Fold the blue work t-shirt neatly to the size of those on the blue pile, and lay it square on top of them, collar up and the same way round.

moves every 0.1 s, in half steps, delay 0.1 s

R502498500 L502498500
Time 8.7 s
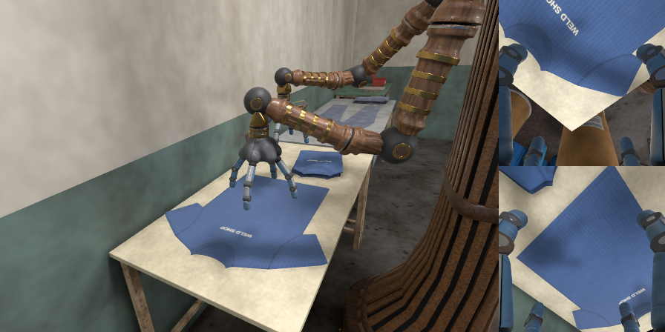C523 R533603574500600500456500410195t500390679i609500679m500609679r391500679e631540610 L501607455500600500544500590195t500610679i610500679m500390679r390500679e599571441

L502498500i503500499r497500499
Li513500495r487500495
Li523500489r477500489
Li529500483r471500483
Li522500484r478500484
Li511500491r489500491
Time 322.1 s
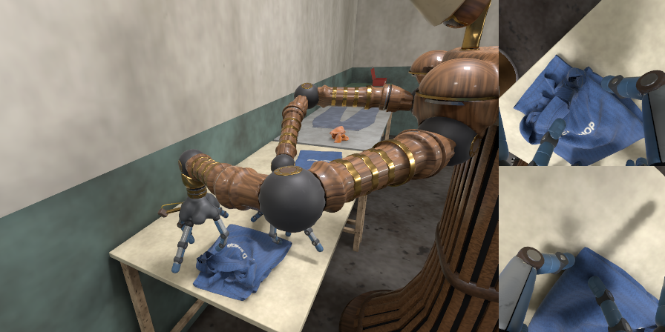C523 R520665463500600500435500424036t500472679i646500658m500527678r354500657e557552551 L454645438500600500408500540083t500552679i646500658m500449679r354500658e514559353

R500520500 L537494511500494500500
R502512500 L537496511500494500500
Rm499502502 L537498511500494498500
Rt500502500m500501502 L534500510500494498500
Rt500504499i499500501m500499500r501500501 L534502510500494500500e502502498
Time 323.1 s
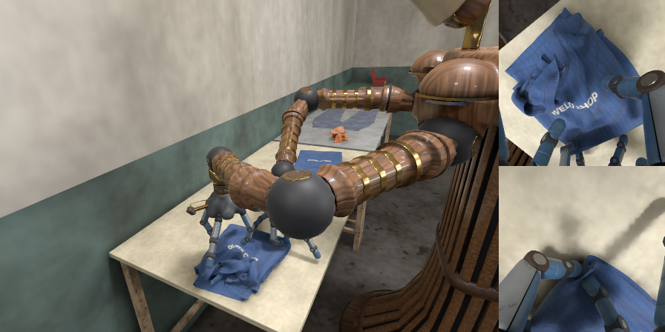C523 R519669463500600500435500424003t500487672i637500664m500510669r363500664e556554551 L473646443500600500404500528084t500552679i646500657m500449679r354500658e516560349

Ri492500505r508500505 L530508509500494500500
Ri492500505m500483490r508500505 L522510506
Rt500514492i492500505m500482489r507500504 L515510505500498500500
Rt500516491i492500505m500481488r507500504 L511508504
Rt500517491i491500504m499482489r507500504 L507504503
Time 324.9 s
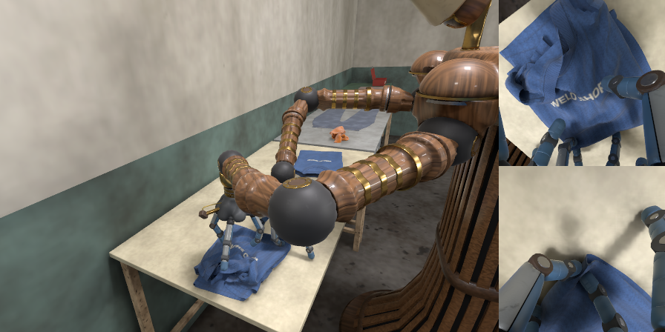C523 R519669463500600500435500424002t500487675i616500677m500508673r384500677e556554551 L479650445500600500403500523084t500552679i646500657m500449679r354500658e516563349

L500516498500490500500
R502500502 L499518494500488500500
L497516493500486500500e499508504
L497516493498486500500
L496512491498486502500
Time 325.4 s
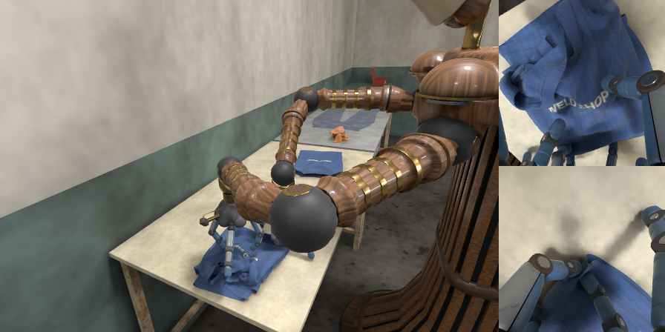C523 R519669463500600500435500424002t500487675i616500677m500508673r384500677e556554551 L478655443501600500401501512084t500552679i646500658m500449679r354500658e517565349

L498508488500486502500
L497502486
L495500483
L492500481500502500500
L492500479
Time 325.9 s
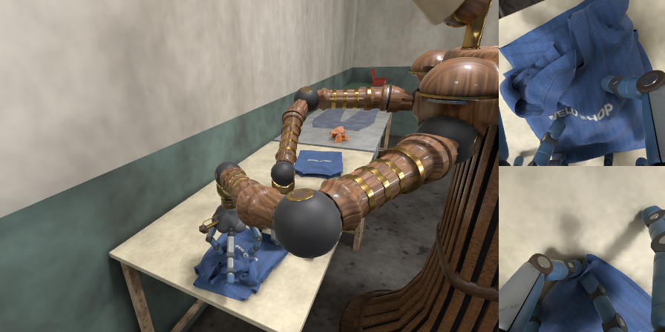C523 R519669463500600500435500424002t500487675i616500677m500508673r384500677e556554551 L476658439500600500400500504084t500552679i646500658m500449679r354500658e519567346

L492498477500502500500
L492498477500504500500t500501500m500499500
L492498477500504500500
L492498477500504500500t500502500m500498500
L492496479498506500500m500498500e503490493
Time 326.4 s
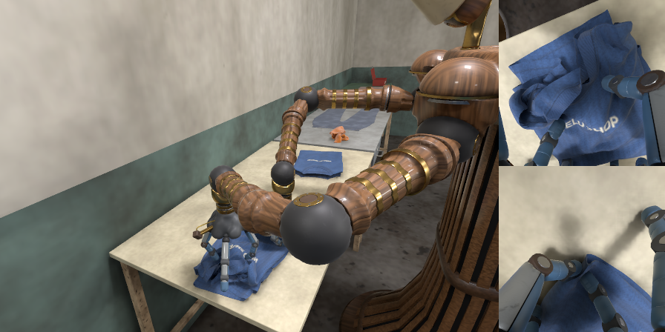C523 R519669463500600500435500424002t500487675i616500677m500508673r384500677e556554551 L473658433501600500400501508085t500553679i646500658m500448679r354500658e521567342

L492494481498508502500t500502500m500498500
L492492481500508500500t500502500m500497500
L492492479500508500500
L492492477500508500500t500502500m500497500
L492492479500508500500t500502500
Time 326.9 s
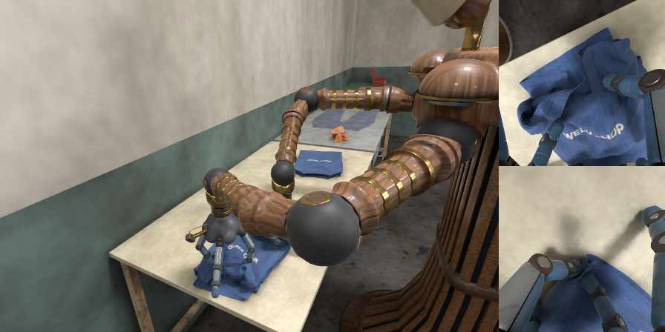C523 R519669463500600500435500424002t500487675i616500677m500508673r384500677e556555551 L470657427500600500401500515092t500556679i646500658m500444679r354500658e523564339

L492494479500506500500t500503500m500497500
L494496479500506502500m500498500
L494496479500508502500t500503500m500497500
L492498479498508500500
L492500481498508500500t500503500m500497500
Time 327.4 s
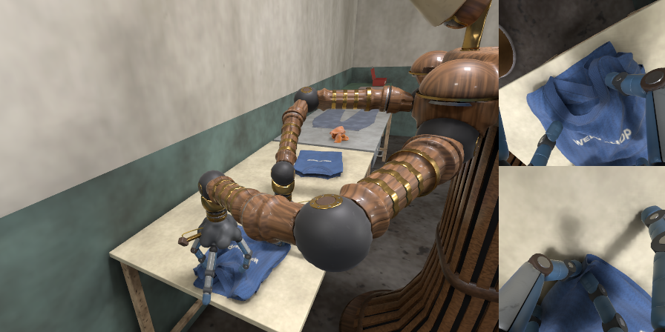C523 R519669463500600500435500424002t500487675i616500677m500508673r384500677e556555551 L467656420500600500403500522099t500560679i646500658m500441679r354500658e525564336

L492500481500508500500e502496498
L494500479500506500500t500503500m500497500
L494500479500506500500
L494502481500508500500t500503500m500497500
L494504481500508500500
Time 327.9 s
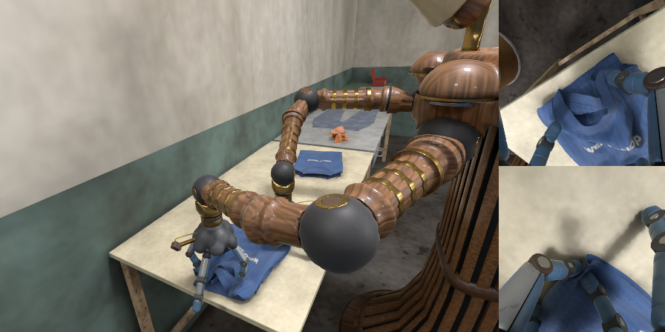C523 R519669463500600500435500424002t500487675i616500677m500508673r384500677e556555551 L464657415500600500404500530106t500563679i646500658m500437679r354500658e527563334

L494504481500508500500t500503500m500497500
L492502479500506500500
L492502479500506502500t500503500m500497500
L492502479
L492502479498504500500t500503500m500497500
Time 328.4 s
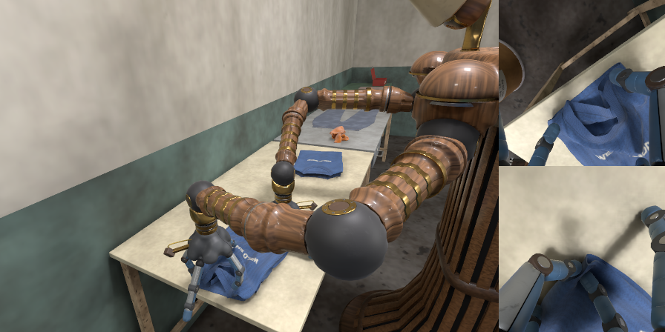C523 R519669463500600500435500424002t500487675i616500677m501508673r384500677e556555551 L462658409500600500407500536114t500567679i646500658m500434679r354500658e529564332

L492504479m500497500
L492504479500502500500t500503500m500496500e498500502
L492504479500504500500
L492504479t500502500
L494504481500502502500
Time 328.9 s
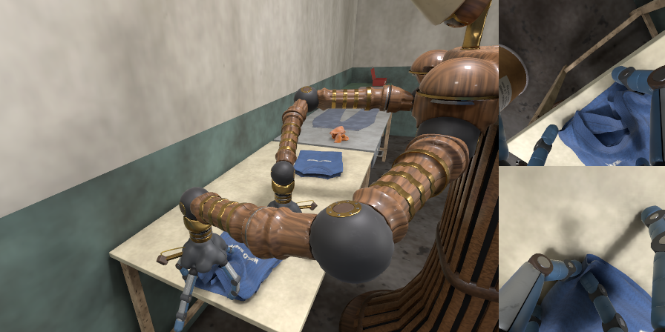C523 R519669463500600500435500424002t500487675i616500677m500508673r384500677e556554551 L459660403501600500408501539122t500571679i646500658m500429679r354500658e530564331

L495502485500502502500m500499500
L496502489
L499500492
L499498496500502500500
L500492498
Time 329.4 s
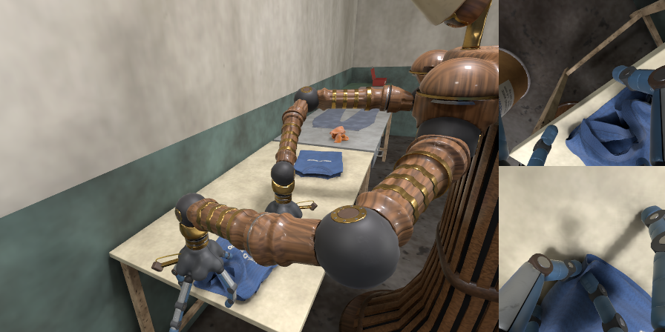C523 R519669463500600500435500424002t500487675i616500677m500508673r384500677e556554551 L457661399500600500408500540123t500571679i646500658m500429679r354500658e531565330

L502484500
L502474498
L499468496
L497466496
L497468496e493480505
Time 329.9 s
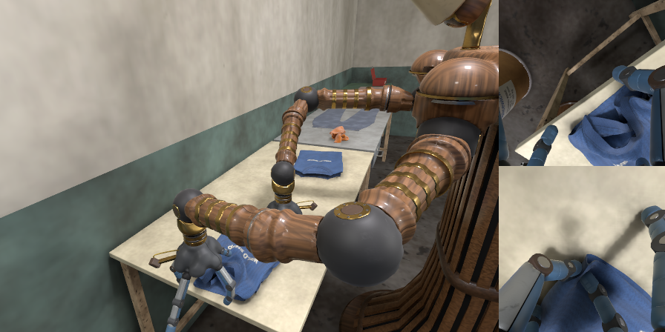C523 R519669463500600500435500424002t500487675i616500677m500508673r384500677e556554551 L456655398500600500409500541123t500572679i646500658m500429679r354500658e532562329

L500474498
L500480498
hold
L502496500
hold
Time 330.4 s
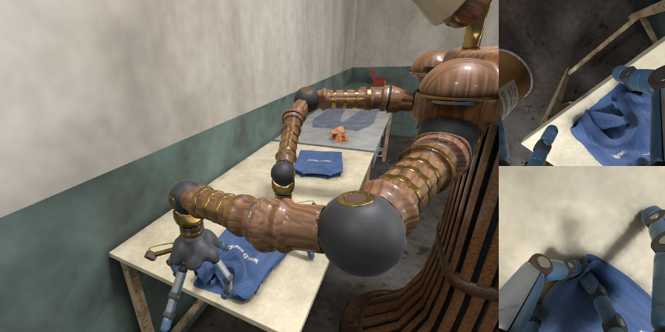C523 R519669463500600500435500424002t500487675i616500677m500508673r384500677e556554551 L455651397500600500409500541123t500572679i646500658m500429679r354500658e532559329

hold
L503496506t500494500m500506500
L502492510t500489500m500511500
L499488518t500488500m500512500
L499486525t500488500m500512500
L498484533t500488500m500512500
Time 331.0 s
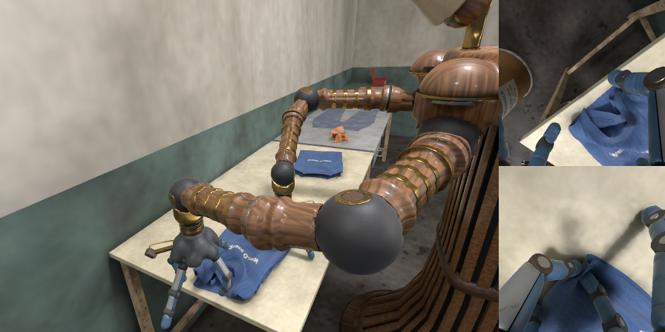C523 R519669463500600500435500424002t500487675i616500677m500508673r384500677e556554551 L455649400500600500409500541101t500560679i646500658m500439679r354500658e530558331

L497482537t500487500m500512500
L498482541t500488500m500513500
L498486541t500496499m500506499r501500500
L500490541t500488496i495500504m500518494r505500504e473494530
L500492541t500498500i501500500m500503500r499500499
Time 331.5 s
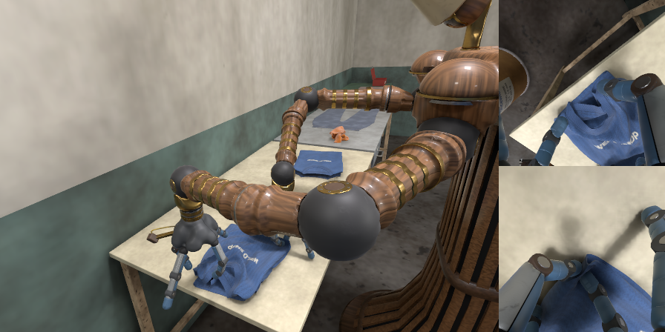C523 R519669463500600500435500424002t500487675i616500677m501508673r384500677e556554551 L454645411500600500409500541068t500544678i646500658m500456678r355500658e525557337

L498494543t500494499i498500502m500508498r501500501
L500496543t500504501i502500498m500495502r497500498
L500498543t500503501m500496502
L500498543
L500498545m500498501
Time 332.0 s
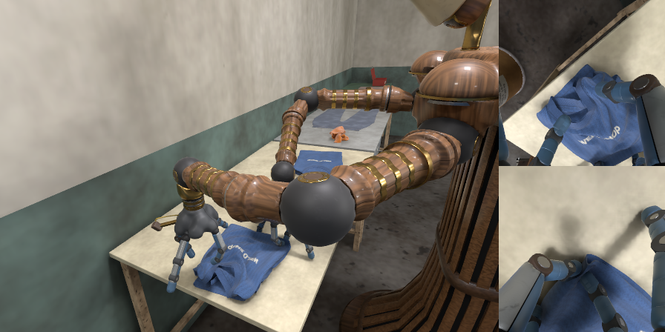C523 R519669463500600500435500424002t500487676i616500677m501508673r384500677e556554551 L453645422500600500409500541062t500541678i645500658m500459678r353500657e519557344

L500500545e478502533
L500502545i501500500
L500502545
L502502540
L502502532
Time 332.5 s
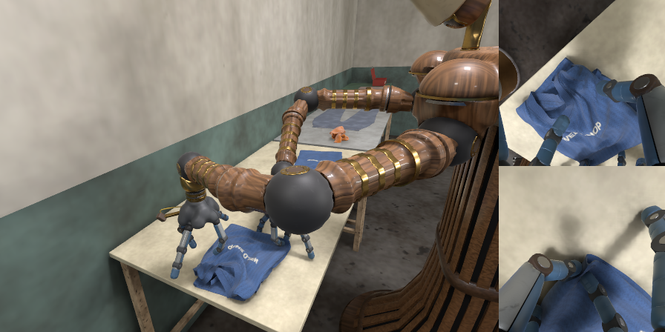C523 R519669463500600500435500424002t500487676i616500677m501508672r384500677e556554551 L453646435500600500409500541064t500542679i647500657m500458679r354500657e514558353

L503500524
L503500514
L503498507
hold
hold
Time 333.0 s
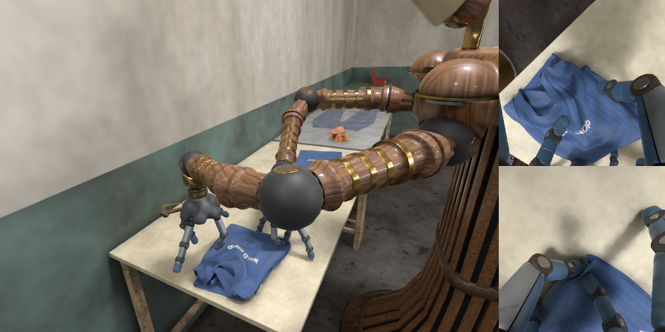C523 R519669463500600500435500424002t500487676i616500677m501508672r384500677e556554551 L453646439500600500409500541064t500542679i646500657m500458679r354500657e512559355

hold
L505498495t500505500m500494500
L508498490t500511500m500489500
L513498483t500515500m500484500
L518500476500502500500t500517500m500483500e509494484
L522502467500504500500t500513500m500486500e516496475
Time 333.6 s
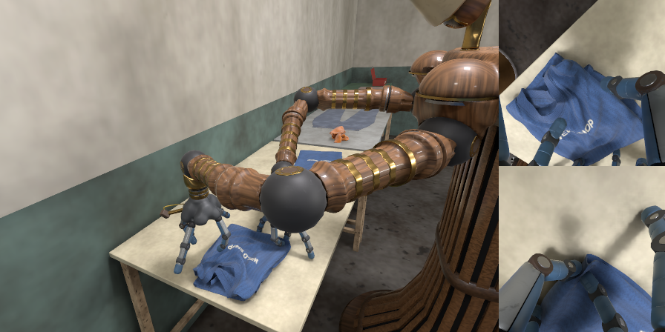C523 R519669463500600500435500424002t500487676i616500677m501508672r384500677e556554551 L454647436500600500409500541090t500555679i646500657m500445679r354500657e515558351

L523504463500504500500
L525506463500504500500
L524506467500504500500
L521508470500504500500
L519510474498504500500
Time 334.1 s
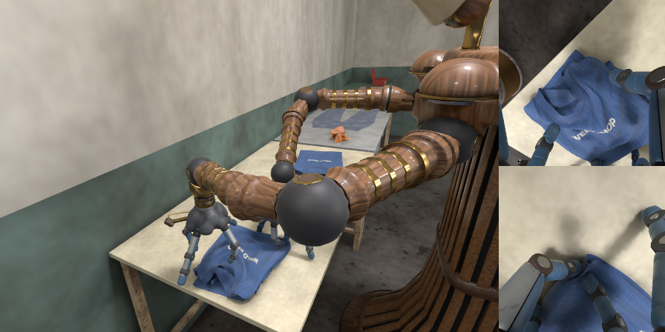C523 R519669463500600500435500424002t500487676i616500677m501508672r384500677e556554551 L460648426500600500411500545111t500566679i646500657m500435679r354500657e521559342

L518512478498504498500
L517514481500504498500
L517518483500504500500e510506488
L515520483
L512522486500502500500
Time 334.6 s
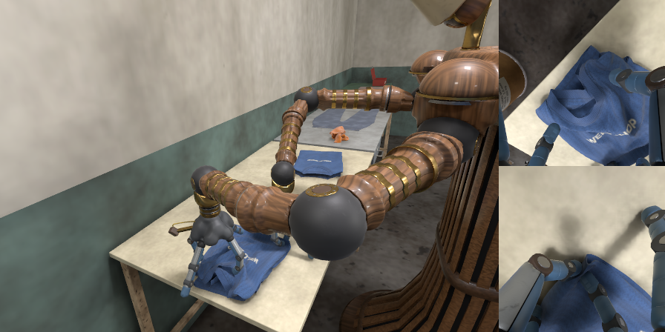C523 R519669463500600500435500424002t500487676i616500677m501508672r384500677e556554551 L464653420500600500412500548111t500566679i646500657m500435679r354500657e525560337

L511526492500504500500
L507526497
L504524499
L502524502
L502526502
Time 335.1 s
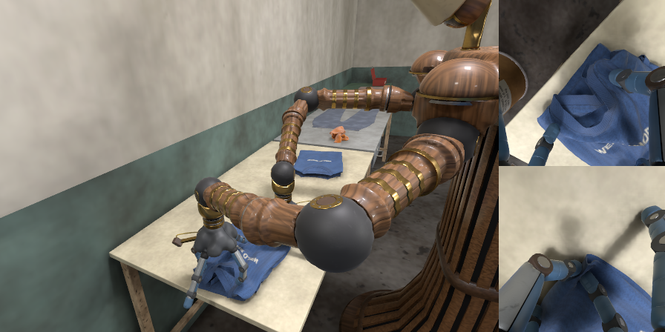C523 R519669463500600500435500424002t500487676i616500677m501508672r384500677e556554551 L466661418500600500413500550111t500566679i646500657m500435679r354500657e525565336

L502524502
L502518500
L502510500
L502504502t500503500m500497500
hold
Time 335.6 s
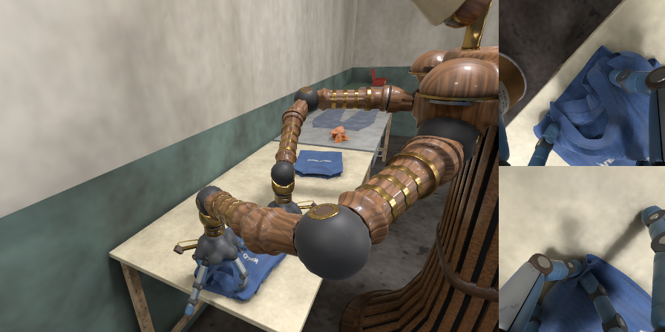C523 R519669463500600500435500424002t500487676i616500677m501508672r384500677e556554551 L466666418500600500413500550111t500566679i646500657m500435679r354500657e525568337

hold
hold
Lt500502500m500497500
L502498500t500503500
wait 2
Lt500502500m500497500
Lt500503500
Lm500497500
hold
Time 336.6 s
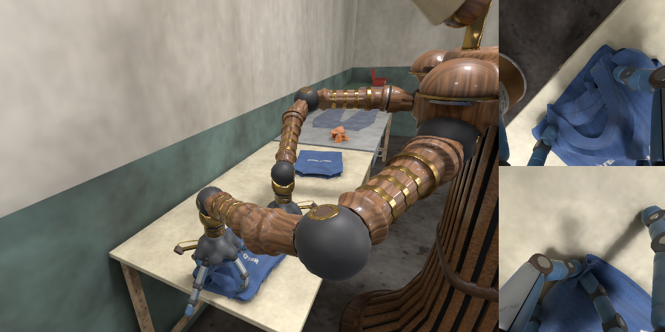C523 R519669463500600500435500424002t500487676i616500677m501508672r384500677e556554551 L465667418500600500413500550127t500574679i646500657m500427679r354500657e525568337

Lt500502500m500497500
Lt500503500m500497500
L502498500m500497500
hold
Lt500502500m500497500
Lt500503500m500497500
Lm500497500
hold
Lt500502500m500497500
Lt500503500m500496500
Lm500497500
hold
L502498500t500502500m500497500
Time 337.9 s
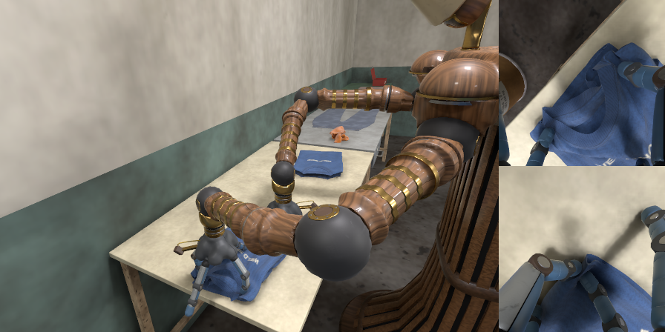C523 R519669463500600500435500424001t500487676i616500677m501508672r384500677e556554551 L465667418500600500413500550144t500582679i646500657m500418679r354500657e525568337

Lt500503500
Lm500497500
hold
Lt500502500m500498500
Lt500503500m500496500
hold
hold
Lt500502500m500498500
L502498500t500503500m500497500
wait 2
Lt500502500m500497499
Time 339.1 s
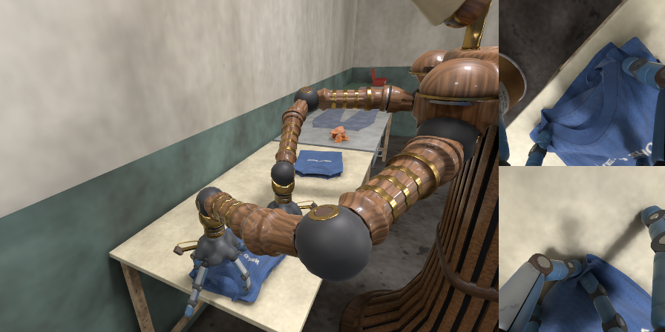C523 R519669463500600500435500424001t500487676i616500677m501508672r384500677e556554551 L465667418500600500413500550157t500589679i646500657m500412679r354500657e526568337

Lt500503500m500495499
Lt500503500m500495499
Lm500495500
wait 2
Lt500503500m500497500
hold
L502498500t500503500
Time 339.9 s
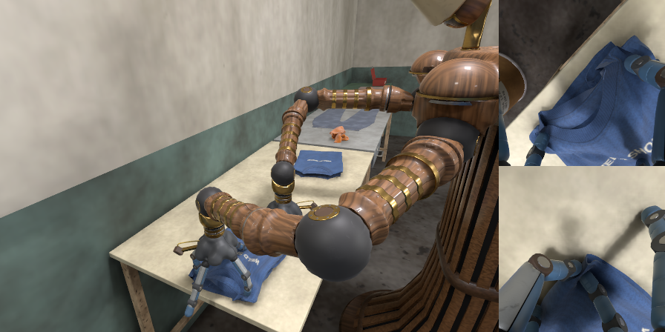C523 R519669463500600500435500424001t500487676i616500677m501508672r384500677e556554551 L465667418500600500413500550168t500593679i646500657m500405679r354500657e526568337

hold
Lt500504500m500497500
Lt500503500
Lm500496500
Lt500503500m500495500
Le495494505
